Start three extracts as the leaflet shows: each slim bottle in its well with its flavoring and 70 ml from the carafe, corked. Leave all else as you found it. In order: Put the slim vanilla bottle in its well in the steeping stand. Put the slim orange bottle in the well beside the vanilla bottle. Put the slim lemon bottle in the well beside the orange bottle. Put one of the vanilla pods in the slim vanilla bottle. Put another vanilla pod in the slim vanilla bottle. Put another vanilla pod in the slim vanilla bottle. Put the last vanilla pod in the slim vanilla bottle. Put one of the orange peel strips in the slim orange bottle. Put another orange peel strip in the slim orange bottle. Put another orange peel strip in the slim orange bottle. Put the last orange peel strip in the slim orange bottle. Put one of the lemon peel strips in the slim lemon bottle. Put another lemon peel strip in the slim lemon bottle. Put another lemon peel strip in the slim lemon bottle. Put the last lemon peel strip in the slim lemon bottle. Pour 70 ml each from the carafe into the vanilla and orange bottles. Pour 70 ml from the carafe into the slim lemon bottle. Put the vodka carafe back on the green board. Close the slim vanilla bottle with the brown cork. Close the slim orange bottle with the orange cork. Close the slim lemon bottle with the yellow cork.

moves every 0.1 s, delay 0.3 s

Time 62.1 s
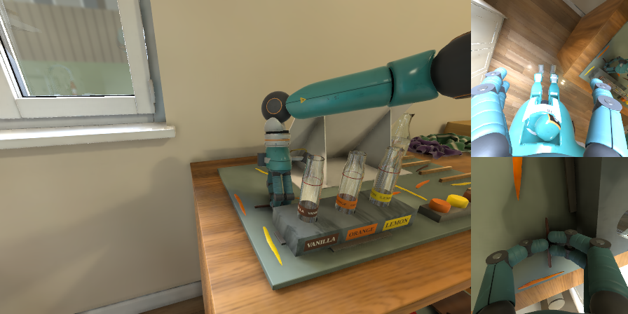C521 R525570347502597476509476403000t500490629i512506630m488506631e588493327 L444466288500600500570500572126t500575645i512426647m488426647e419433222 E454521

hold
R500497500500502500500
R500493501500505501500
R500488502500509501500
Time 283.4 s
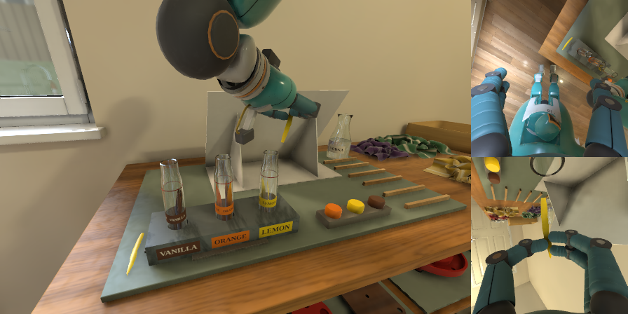C521 R524510339563531572426496567001t500489629i512507630m488508630e527438325 L443463288500600500570500571126t500575645i512426647m488426647e419430222 E454521

R498502498500500499500
hold
R500500500
hold
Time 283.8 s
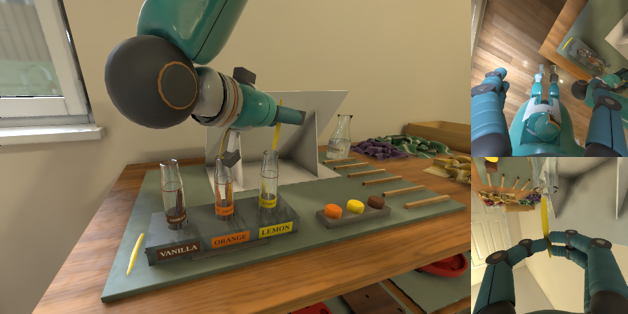C521 R519512336564521574425500566001t500489629i512507630m488508630e517440321 L443464288500600500570500571126t500575645i512426647m488426647e419431222 E454521

R499502500
R498504501e495500497
R498508501e489501494
R497514500e486505493
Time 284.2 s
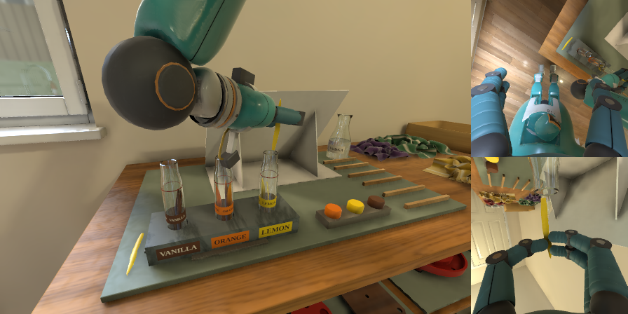C521 R519512336564521574425500566001t500489629i512507630m488508630e517440321 L443464288500600500570500571126t500575645i512426647m488426647e419431222 E454521

R498518499e487512496
R499515499
R500511500
Rt500498499i500503500m500503500
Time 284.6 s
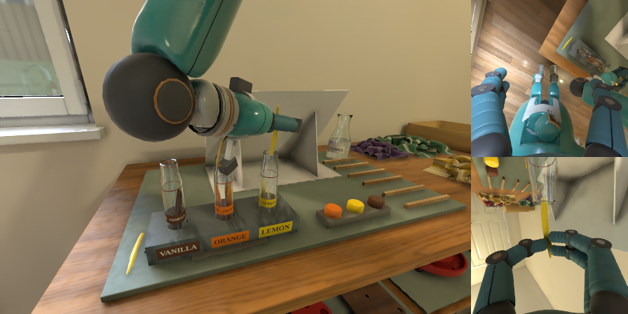C521 R518516336564521574424500566001t500489629i512507630m488508630e511442319 L443463288500600500570500571126t500575645i512426647m488426647e419430222 E454521

Rt500493500i500509500m500508500
R500500499t500491501i500512501m500511501
Ri500509501
hold
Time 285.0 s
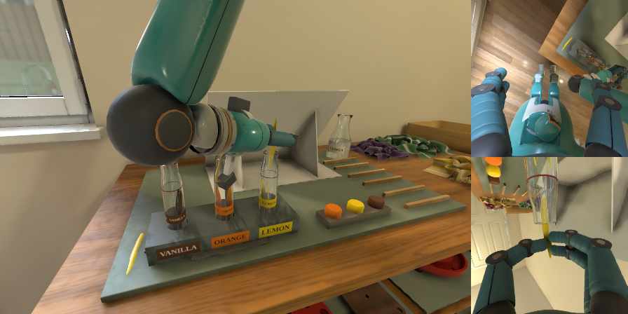C521 R518520336564521574425500566003t500489628i512508630m488509630e510445319 L443464288500600500570500571126t500575645i512426647m488426647e419431222 E454521

hold
hold
hold
hold
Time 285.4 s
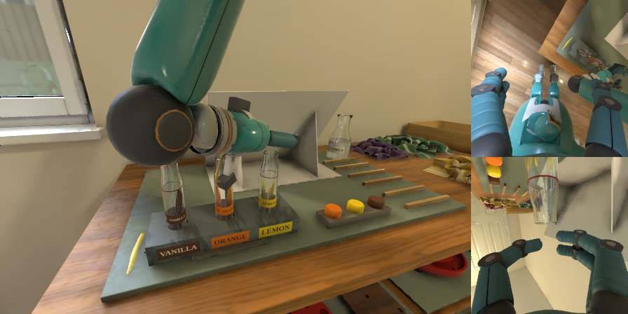C521 R518520336564521574424500565021t500480630i512518631m488519631e510445319 L443464288500600500570500571126t500575645i512426647m488426647e419431222 E454521

R499499500499499500500t500494500i500506500m500506500
R498499501497499501500t500486500i500515501m500514501
R495498501493499502500t500484506i500522512m500521512
R492498502490498503500t500479514i500525515m500525515
R488498504488497504500t500476514i500525512m500526512
R485498507487497505500t500478508i500515504m500515504
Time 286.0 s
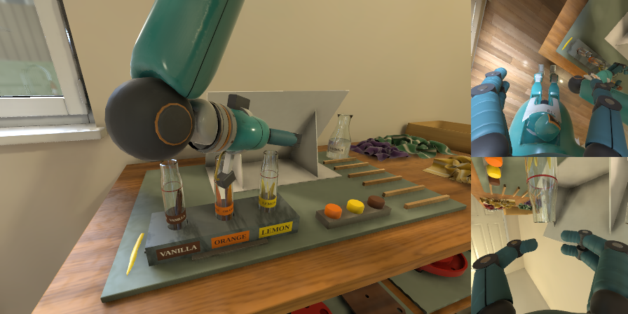C521 R517520336563526573424502565046t500468631i512531635m488531635e512443320 L443464288500600500570500571126t500575645i512426647m488426647e419431222 E454521

R481500509487496506500t500487503i500511501m500511501
R478501511487496506500
R475502512487495506500t500497500
R472503513487495507500m500501500
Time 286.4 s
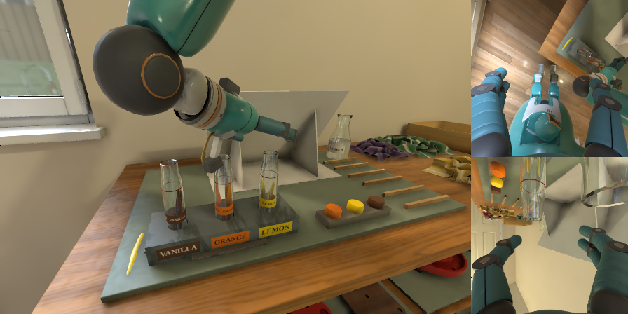C521 R510520339557545569420508560097t500442646i512556646m488556646e520437322 L443464288500600500570500571126t500575645i512426647m488426647e419431222 E454521

R471504512488495506500t500499500
R469505512487494506500e504500502
R468506511487494506500
R467506510487494506500
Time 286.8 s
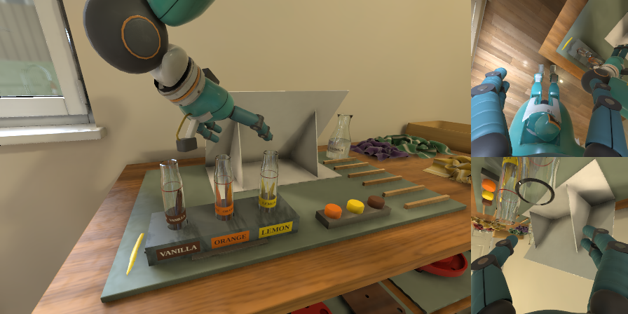C521 R499522344547562562416512553103t500439646i512559646m488559647e525436323 L443464288500600500570500571126t500575645i512426647m488426647e419431222 E454521

R467507507487493505500
R467508505488493505500
R467510501488493505500
R468510498488493504500
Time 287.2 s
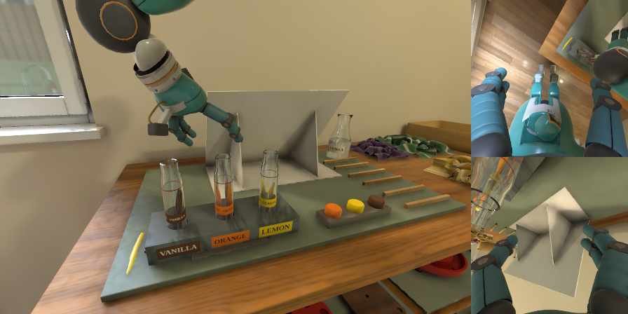C521 R484525348536577552410514542102t500440646i512559646m488559647e525438324 L443463288500600500570500571126t500575645i512426647m488426647e419431222 E454521

R469511494487492504500
R470511490487492505500e490511498
R471512486488492505500
R472513483488492505500
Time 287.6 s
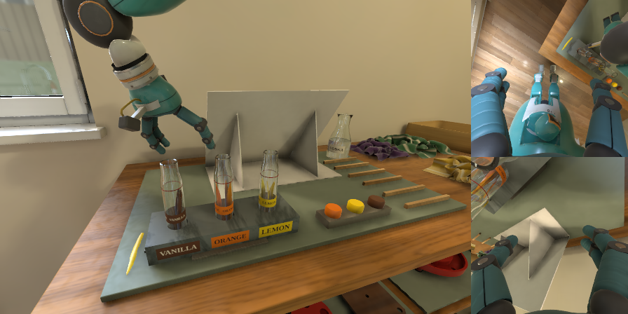C521 R468530347525589537405515528102t500440646i512559646m488559647e521444325 L443463288500600500570500571126t500575645i512426647m488426647e419431222 E454521

R474517479488492505500
R474516477489492506500
R476516474489492506500
R478517472490492507500e493513499
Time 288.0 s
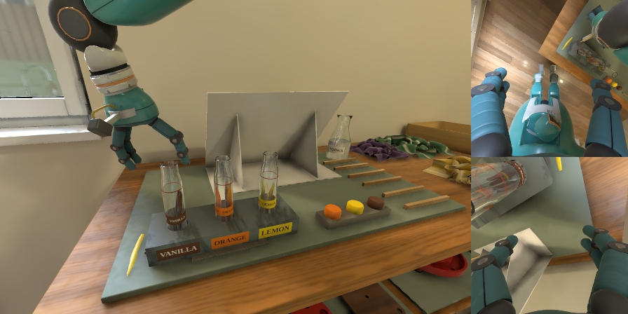C521 R458538342516596525402512515102t500440646i512559646m488559647e517452326 L445466290500600500569500572126t500575645i512426647m488426647e421433224 E454521

R478519469490492508500e493513499
R481520470491492507500e495515500
R484518472492493507500e496515500
R486516475493494507500
